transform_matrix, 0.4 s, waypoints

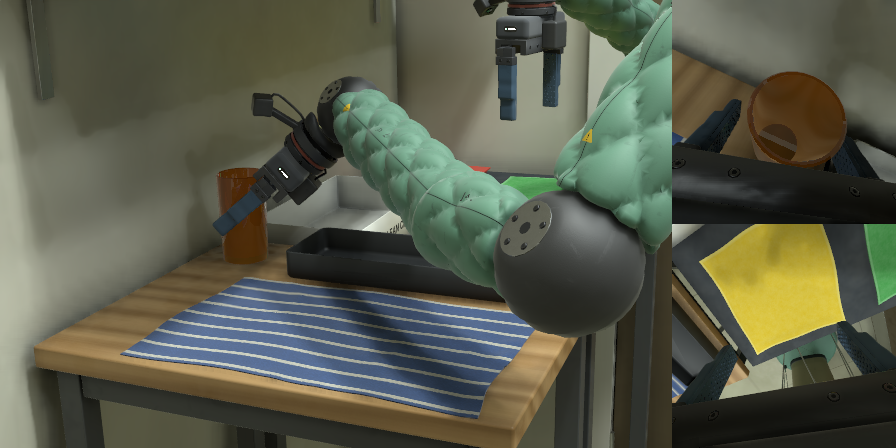R 541 47 1035, 0 0 -100, 0 -100 0, 110. L 795 372 922, 68 36 -64, 47 -88 0, 90. Camera -97 1258 1260, 61 -74 -28, -78 -62 -4
right matrix: 1.000 0.000 -0.002 0.541 0.000 -1.000 -0.002 0.047 -0.002 0.002 -1.000 1.035; gripper: 0.110
left matrix: 0.563 0.472 0.678 0.795 0.303 -0.881 0.362 0.372 0.769 0.002 -0.639 0.922; gripper: 0.090

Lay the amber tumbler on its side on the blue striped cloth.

right matrix: 1.000 0.000 -0.001 0.541 0.000 -1.000 -0.001 0.047 -0.001 0.001 -1.000 1.035
left matrix: 0.563 0.472 0.679 0.795 0.303 -0.882 0.362 0.371 0.769 0.002 -0.639 0.922; gripper: 0.050
